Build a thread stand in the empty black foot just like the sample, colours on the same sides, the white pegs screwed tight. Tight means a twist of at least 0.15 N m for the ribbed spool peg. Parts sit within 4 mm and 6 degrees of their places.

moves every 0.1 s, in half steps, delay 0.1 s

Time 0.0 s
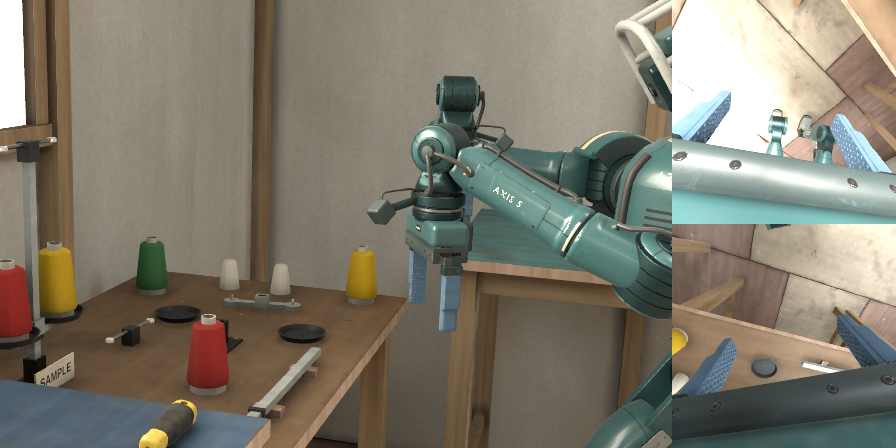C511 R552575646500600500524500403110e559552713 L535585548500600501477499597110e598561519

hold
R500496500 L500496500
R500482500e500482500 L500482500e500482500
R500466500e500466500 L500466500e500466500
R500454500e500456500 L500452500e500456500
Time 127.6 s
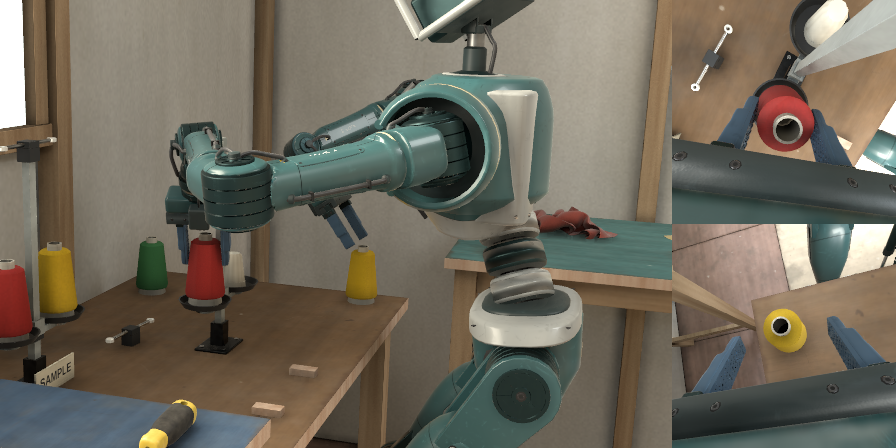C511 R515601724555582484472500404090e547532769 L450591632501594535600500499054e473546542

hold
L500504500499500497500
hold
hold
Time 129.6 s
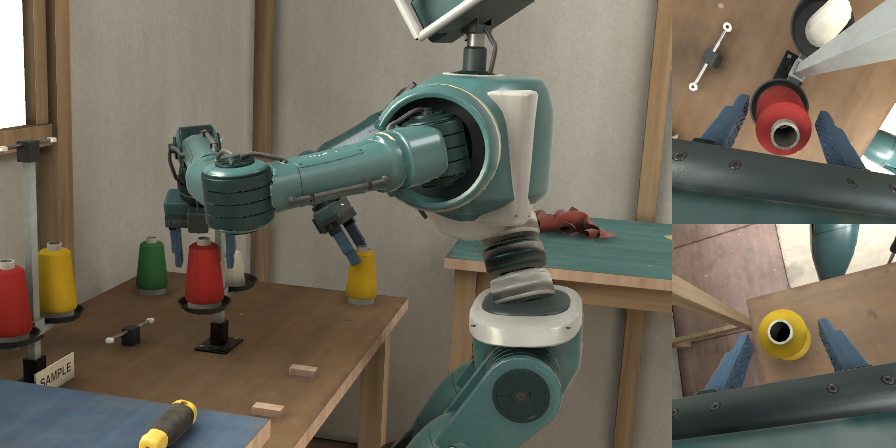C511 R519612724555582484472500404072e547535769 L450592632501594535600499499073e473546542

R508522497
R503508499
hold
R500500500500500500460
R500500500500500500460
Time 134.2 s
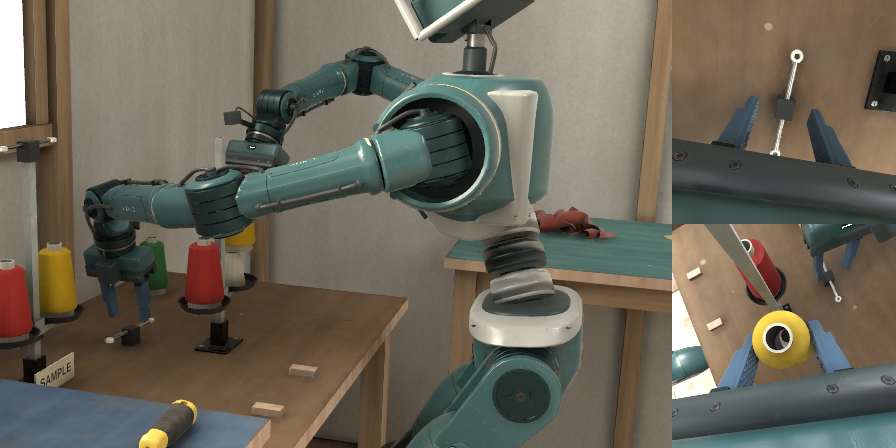C511 R458577661471582451414499551054e516515749 L416620645510597524593500462054e463556579

R497546496
R500548500
R502544501
R500532500
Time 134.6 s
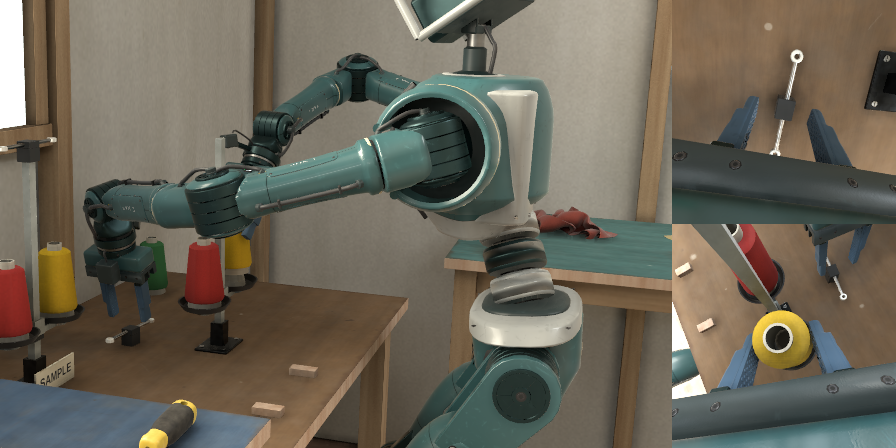C511 R457587660470582451414499550054e513519747 L416620646510597524593500463054e463556579

R499522502
R500516500
R500516500
R500510500
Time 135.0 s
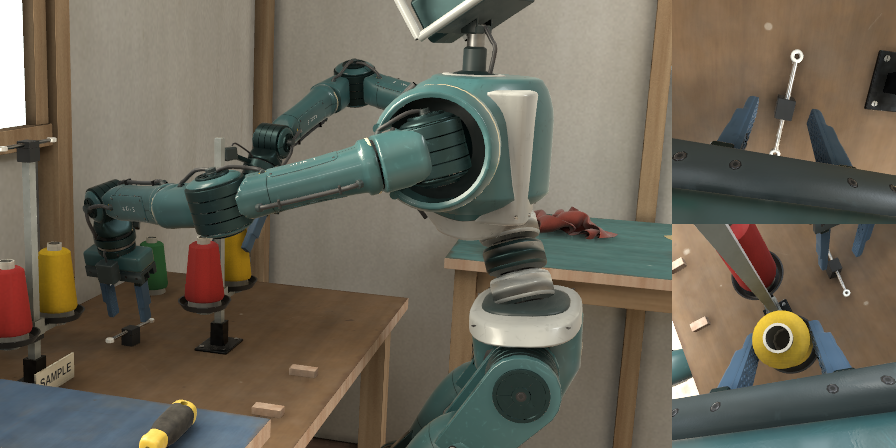C511 R457592660470582451414499550054e512522746 L416620645510597524593500463054e463556579

hold
R502504501
hold
R500500500500500500500
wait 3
R500500500500500500520
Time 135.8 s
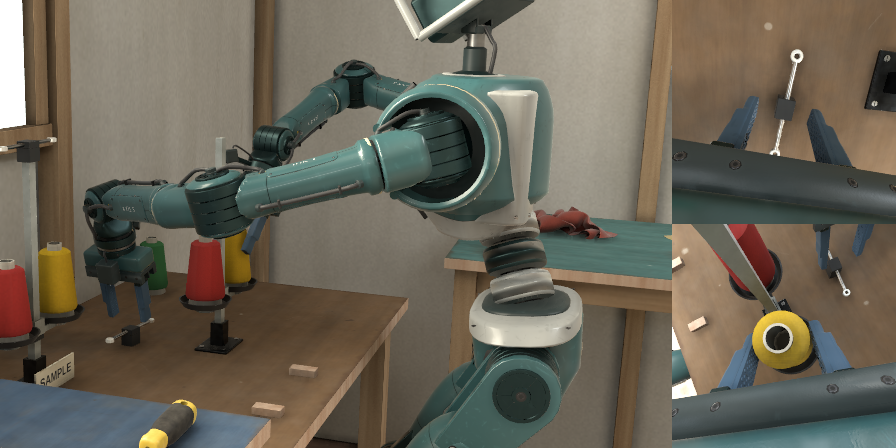C511 R457592660470582451414499550054e512522747 L416620645510597524593500463054e463556579

hold
hold
hold
hold
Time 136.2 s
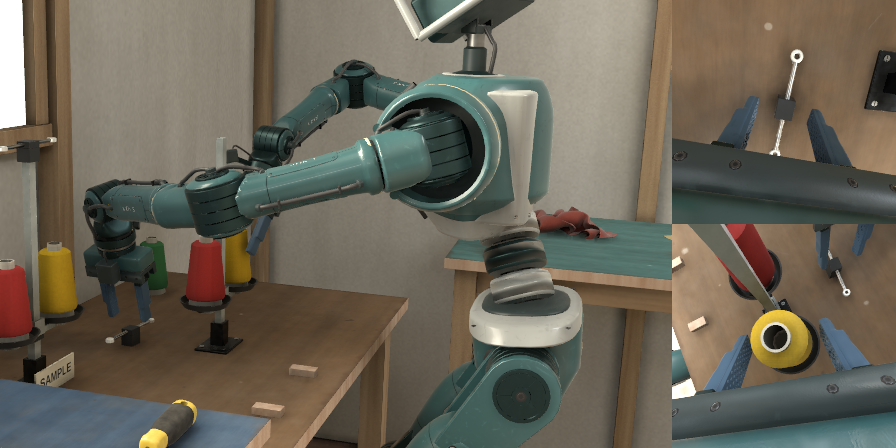C511 R457592660470582451414499550074e512522747 L416620645510597524593500463054e463556579

hold
hold
L500504500500500500483
L503522499
L504540500
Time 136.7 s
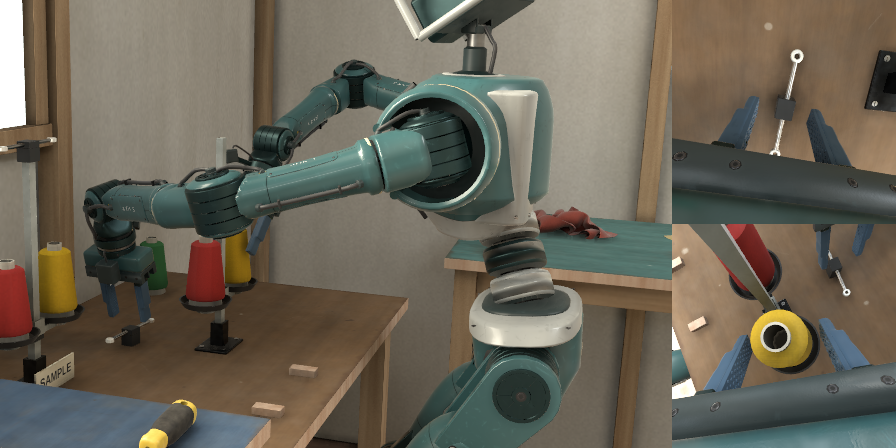C511 R457592660470582451414499550074e512522747 L416620645510597524593500463049e463556579

L504546500
L502540501
L500526500
hold
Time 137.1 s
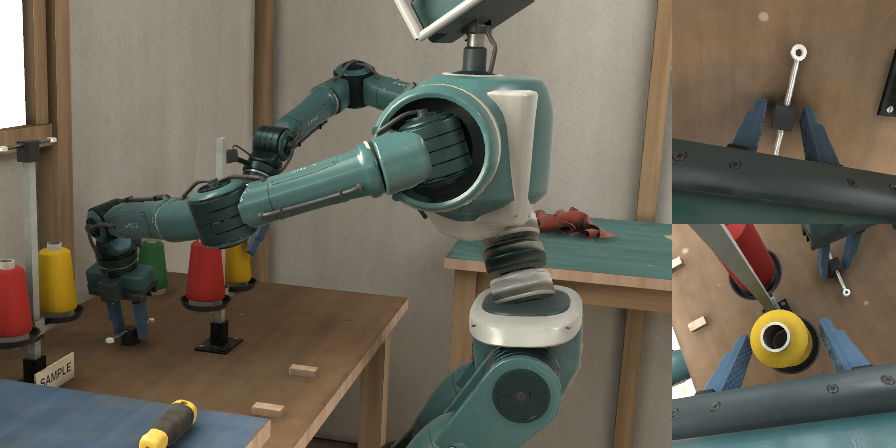C511 R457592660470582451414499550074e512522747 L417629645510597524593500462037e464560580

hold
L501500498500500500462
hold
hold
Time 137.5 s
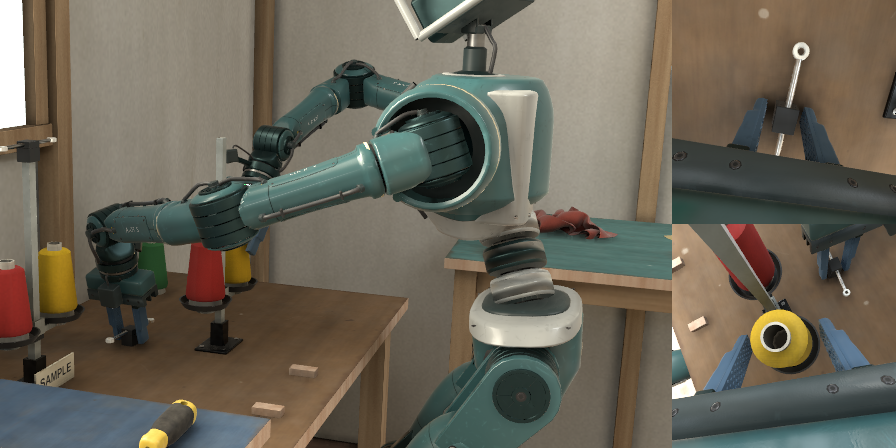C511 R457592660470582451414499550074e512522747 L417630645510597524593500463034e464561581

hold
hold
hold
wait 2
R505482507 L501474503
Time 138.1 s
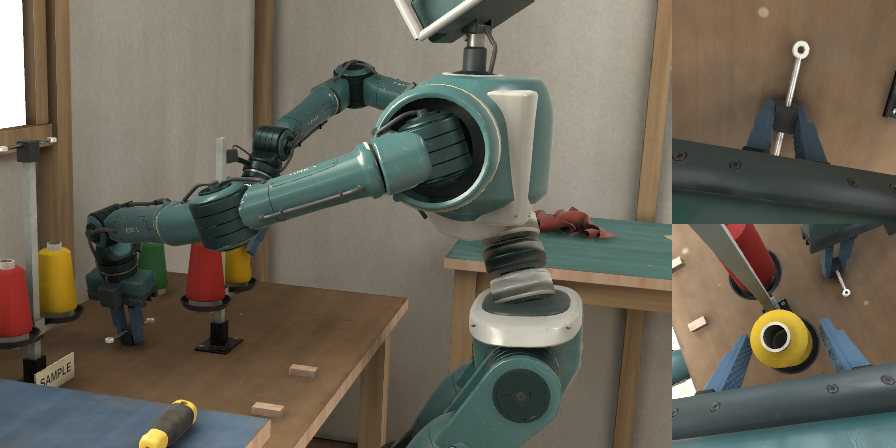C511 R457592660470582451414499550074e512522747 L417630645510597524593500463021e464561581

R510462516 L503446504
R516444526 L508420511500498500500
R519442534 L516406517e487454485
R521456552 L522394524500498500500
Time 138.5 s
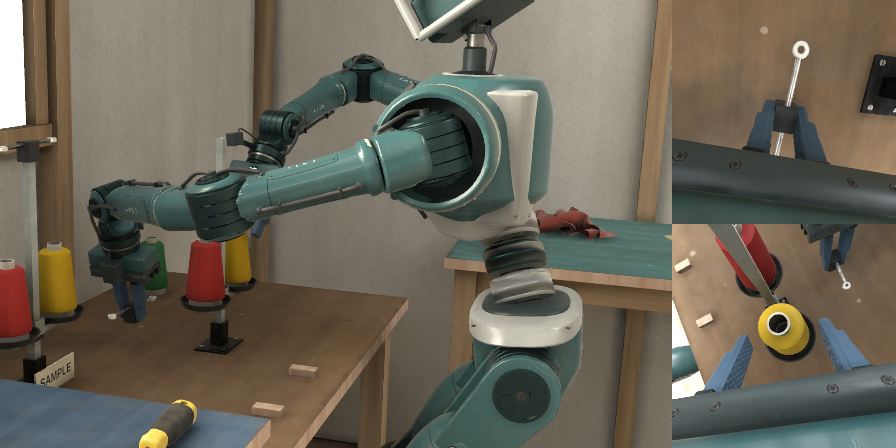C511 R459583664470582451414498551074e516519750 L418617647509597524593500463021e463557578

R522474570 L524386525500496500500
R521490568 L523386527
R515498552e544504528 L523386527501496498500
R508502529 L524386525
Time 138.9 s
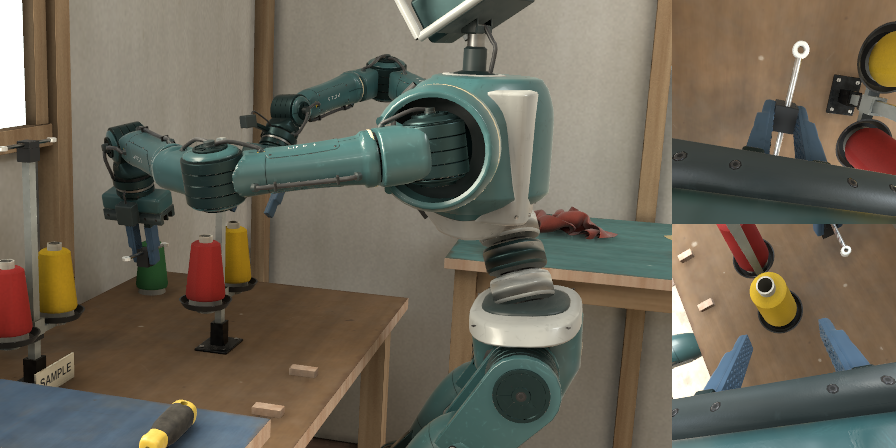C511 R464578677470582451414499551074e528519759 L423593652509597525594500465021e461546576

R502500510 L524386525500498500500
Re500500500 L525386527500498500500e498440523
R500500500 L525388526498496499500e499434524
L528386520500496500500
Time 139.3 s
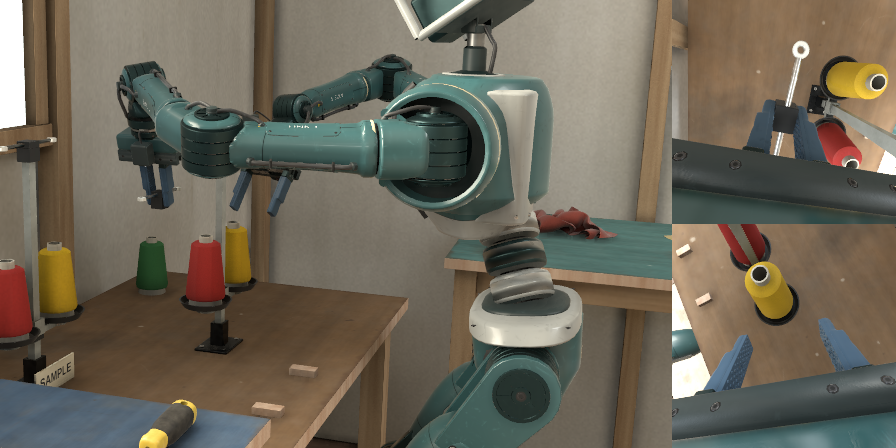C511 R464579680470582451414499551074e531519761 L428568658508596525595500468021e460535579

L534388512500496500500
L547396494
L559404475500498500500
L566414461500496500500e511458459
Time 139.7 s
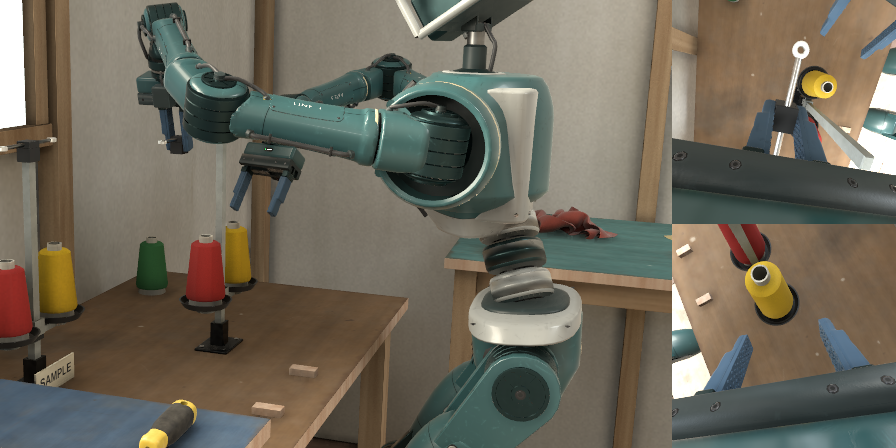C511 R465579680470582451414499551074e531519761 L437545659508597525595500470021e461522582

L566428454e516452448
L554452462501498498500e515462456
L536476475e509480471
L517494488e503494488
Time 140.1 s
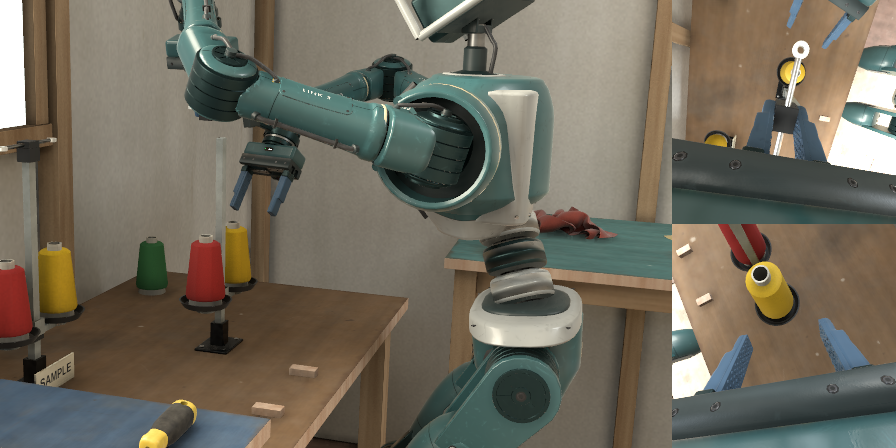C511 R465578680470582451414499551074e531519761 L450531651507596526596501472021e464513572

hold
hold
hold
L512510488500498500500
L525520481501498498500
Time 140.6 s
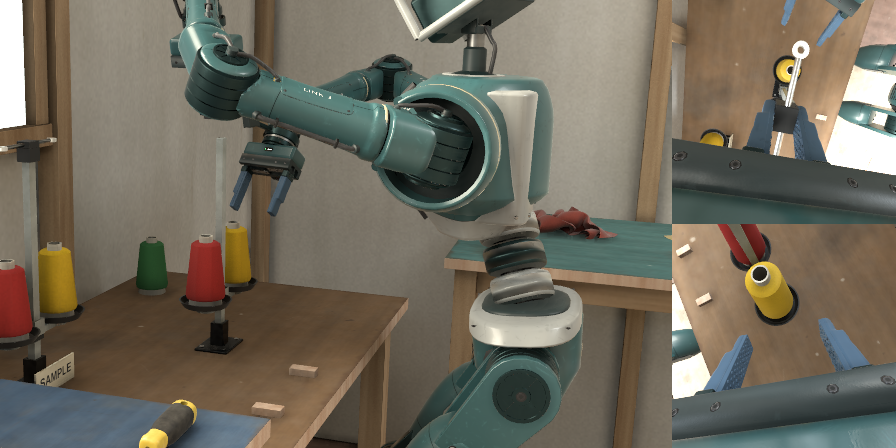C511 R465579680470582451414499551074e531519761 L451531650507596526596500472021e464513571

L521524484
L511522492
L504516497
L500506500
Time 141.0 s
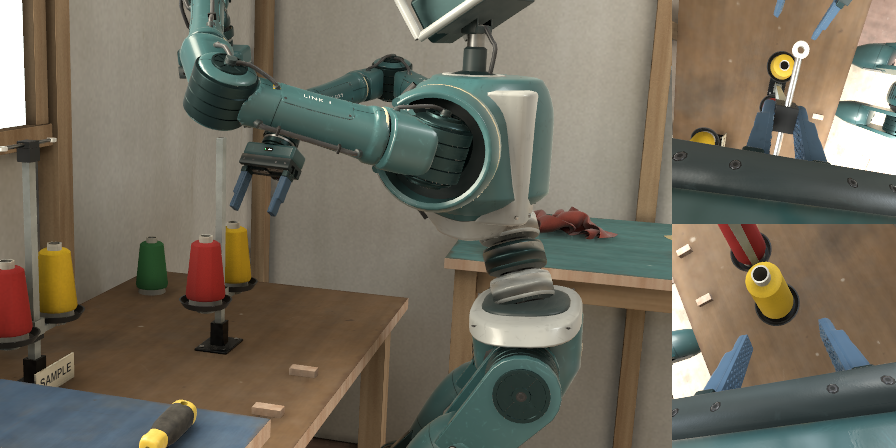C511 R465579680470582451414499551074e531519761 L455535647508596526596500473021e464516566

hold
hold
hold
L498504499
L498508499
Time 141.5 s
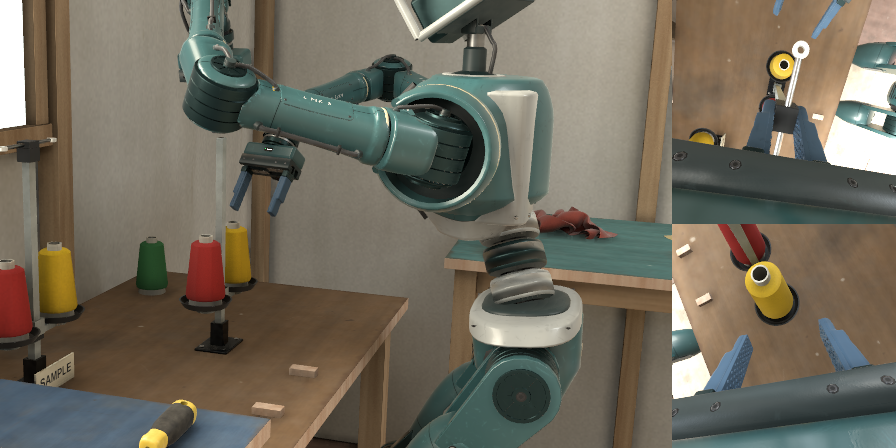C511 R465579680470582451414499551074e531519761 L455536647508596526596499473021e464516566

L500512500
L500512500
L500510500
L500510500
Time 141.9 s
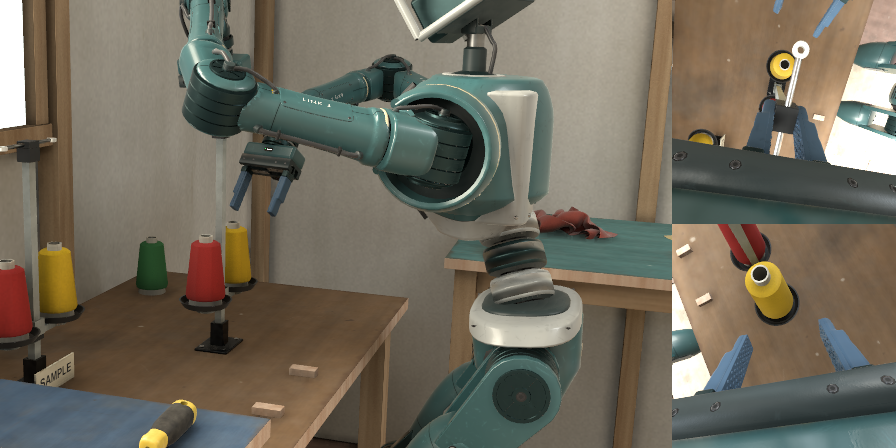C511 R465579680470582451414499551074e531519761 L455539647508596526596499473021e464518565

L500512500
L500512500
L500510500
L500510500
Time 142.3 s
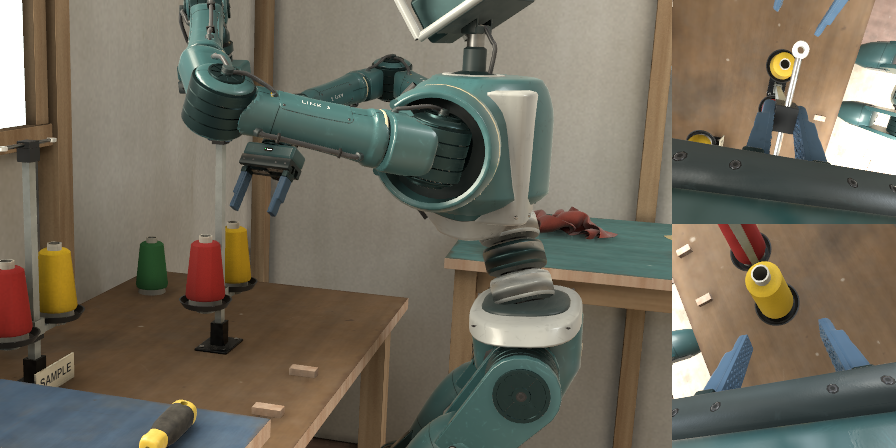C511 R465579680470582451414499551074e531519761 L455541647508596526596499473021e464519565

L500510500
L500512500
L500512500
L500510500
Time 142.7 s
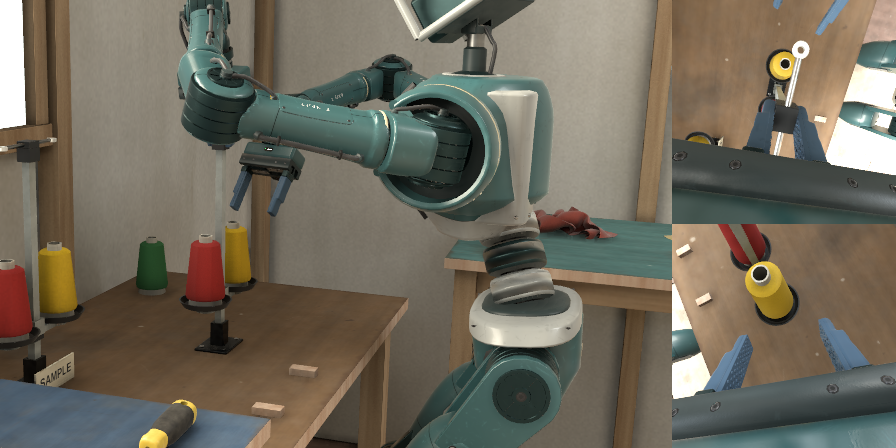C511 R465579680470582451414499551074e531519761 L455543647508596526596499473021e464520564

L500500500
hold
hold
hold
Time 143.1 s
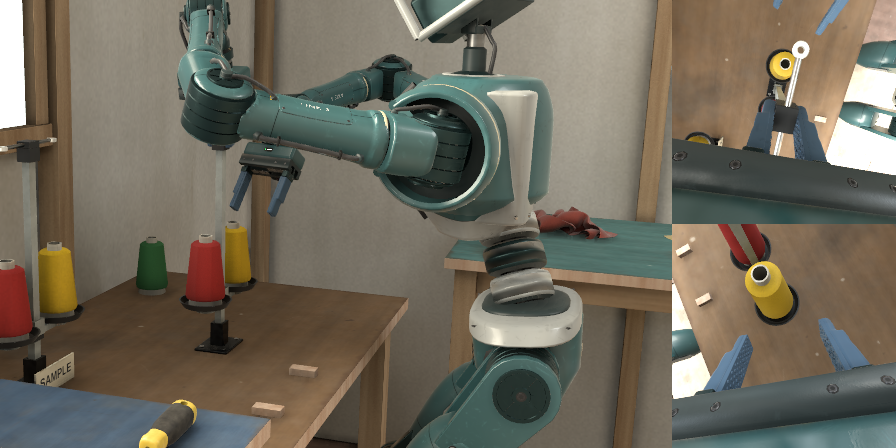C511 R465579680470582451414499551074e531519761 L455543647508596526596499473021e464520564

hold
hold
L500500500500500500521
hold
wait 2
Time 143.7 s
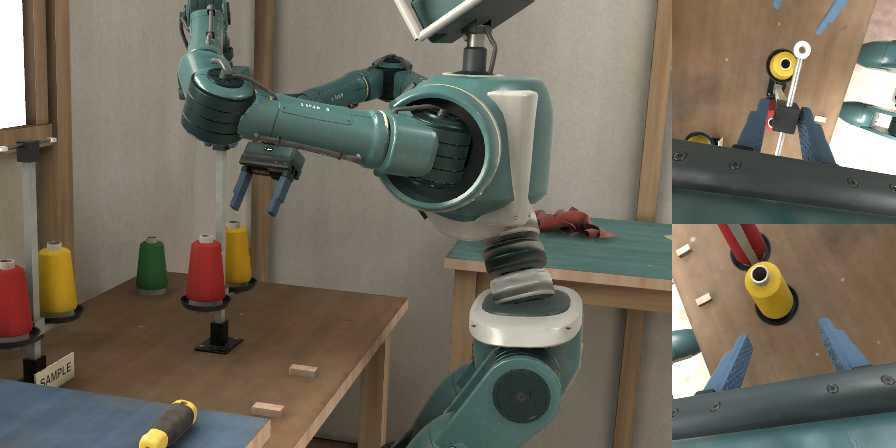C511 R465579680470582451414499551074e531519761 L455543647508596526596499473037e464520564

hold
hold
R508500529 L498478499
R515500556 L496456494
R521500568 L493448472
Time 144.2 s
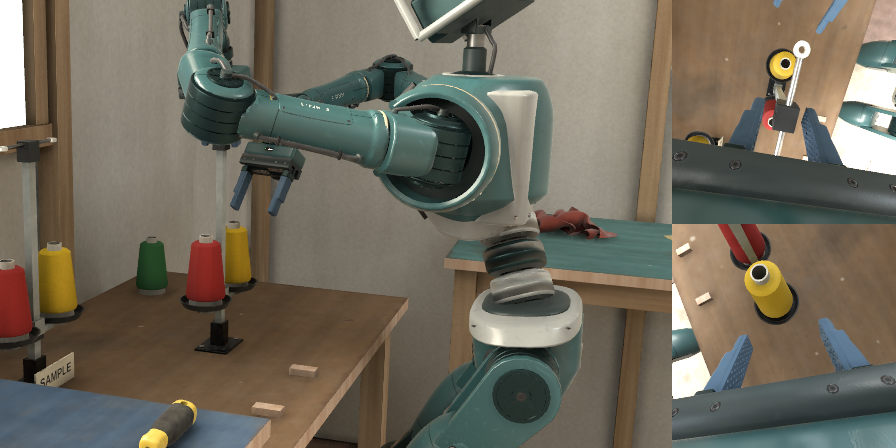C511 R465579682470582451414499551074e533520762 L455542646508596526596499473042e464520564

R518500560 L484454441e516480463
R511500537 L476466413e527478435
L473482400e532488424
R500500500 L471512399
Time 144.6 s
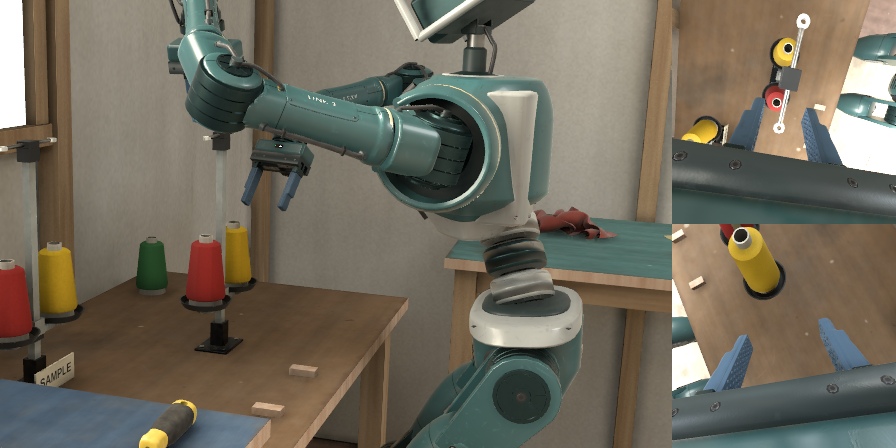C511 R469579694470582451414499551074e544523767 L451532635508596526596500473042e467515557

L473538405
L476564415
L480578426
L481584433
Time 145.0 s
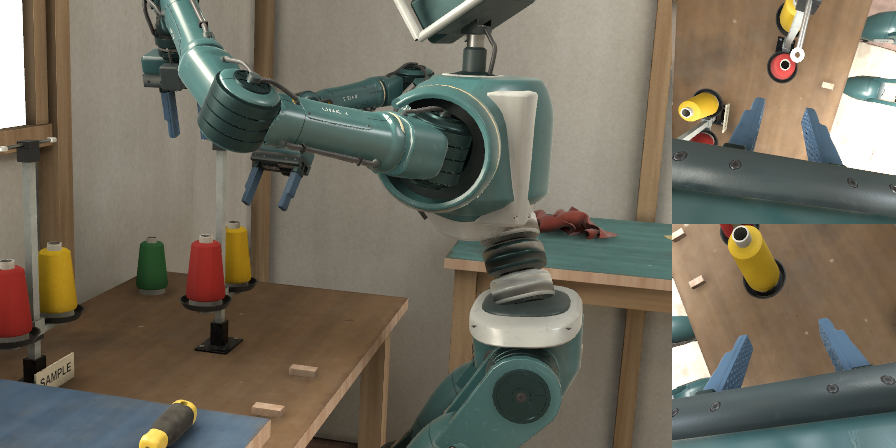C511 R469579694470582451414499551074e544523767 L446539615508596526596500473042e474521541

L483582439
L485570448
L488552461
L494528480
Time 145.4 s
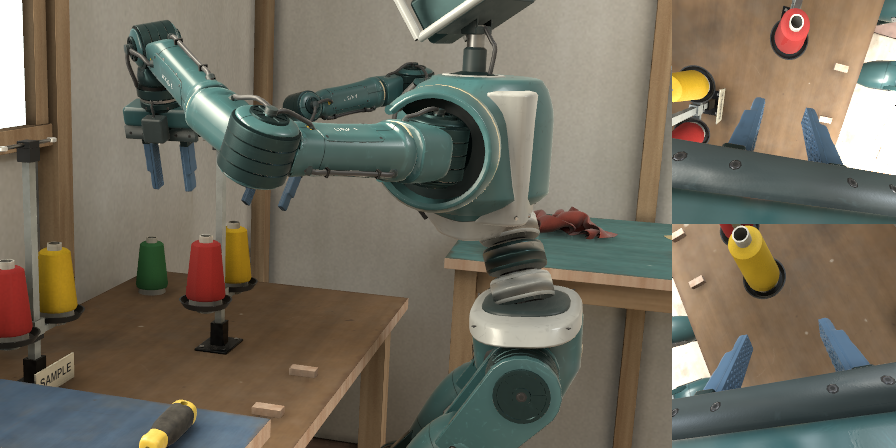C511 R469579694470582451414499551074e544523767 L442556601508596526596500473042e481530531

L499508493e509496491
hold
hold
hold
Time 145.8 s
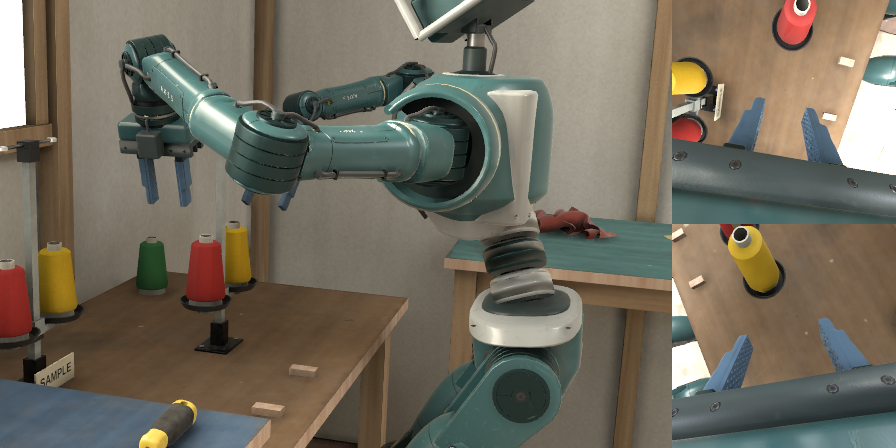C511 R469578694470582451414499551074e544523767 L441560598507596526596500473042e483530529

hold
hold
hold
hold
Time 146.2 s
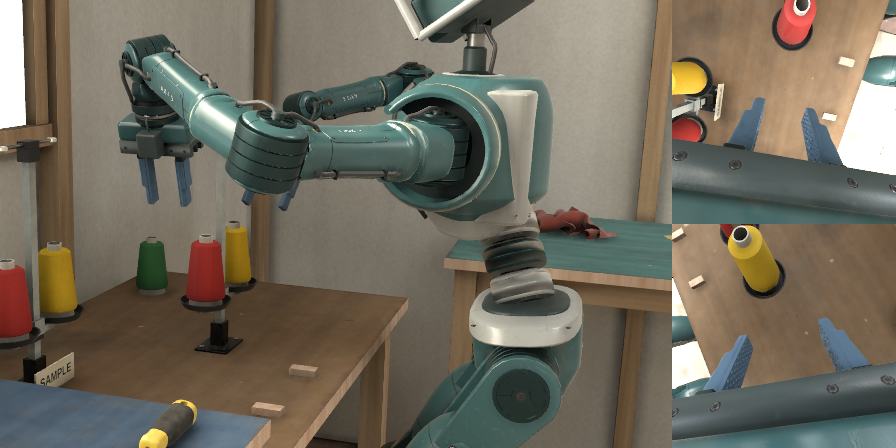C511 R469579694470582451414499551074e544523767 L441560598507596526596500473042e483530529

hold
hold
hold
hold
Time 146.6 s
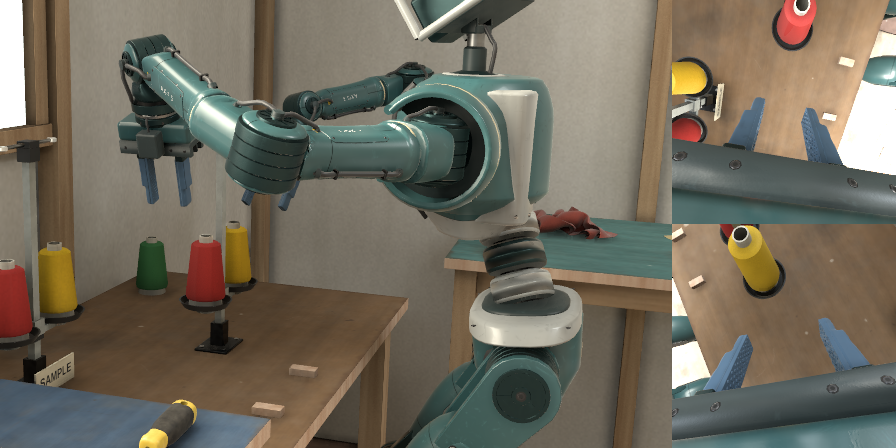C511 R469579694470582451414499551074e544523767 L441560598507596526596500473042e483530529

done
